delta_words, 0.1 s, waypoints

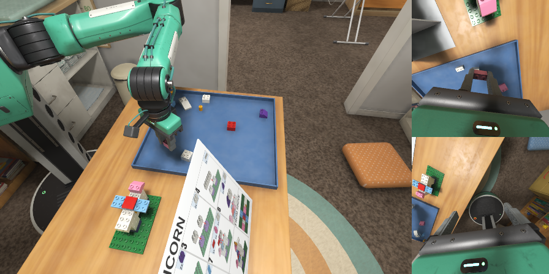R -506 297 137, 0 100 0, -87 0 -49, 110. L -129 480 381, 1 100 1, -78 0 63, 31. Base. Camera 1398, -2 77 64, 100 3 0

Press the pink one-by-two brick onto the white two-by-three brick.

R right 0 tipaway 0 L left 79 up 8 near 149 ccw 23 close 10 B500500500
